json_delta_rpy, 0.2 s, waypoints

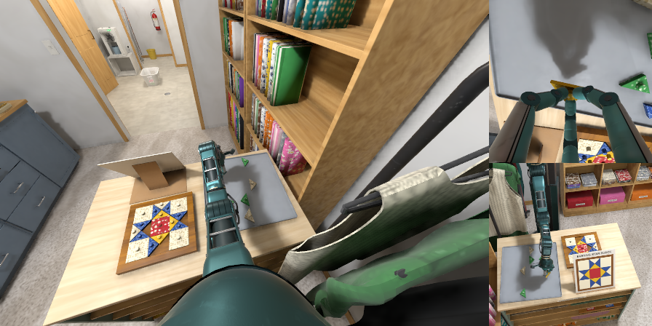R 667 126 915, 1 0 -100, -100 6 -1, 9, tips 0 -13 152, 11 7 152, -11 6 152. Base. Camera 111 -2 1571, 69 -1 -72, -2 -100 0

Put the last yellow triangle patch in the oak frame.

{"arm": {"position": {"x": -39.1, "y": 42.8, "z": 0.9}, "rotation": {"roll": -0.1, "pitch": 0.3, "yaw": 0.2}, "grip": 0.00, "thumb": {"thumb_x": 0.0, "thumb_y": 9.6, "thumb_z": -4.7}, "index": {"index_x": -13.0, "index_y": -7.4, "index_z": -7.6}, "middle": {"middle_x": 12.8, "middle_y": -7.3, "middle_z": -7.5}}, "base": {"forward": 0.1, "left": 0.0, "turn_left": 0.0}}
